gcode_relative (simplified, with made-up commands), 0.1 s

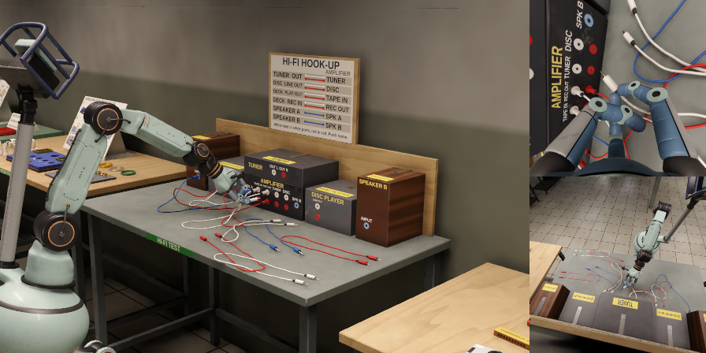R 619 -177 72, 64 -33 -70, -62 31 -72, 14, tips 0 28 102, 10 2 143, -6 -1 140. Base. Camera -935 -1950 745, 66 71 -24, 73 -68 0

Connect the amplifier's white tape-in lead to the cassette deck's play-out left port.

G91 G1 X1.4 Y22.0 Z10.4 A-0.3 B0.3 C1.8 S9.7
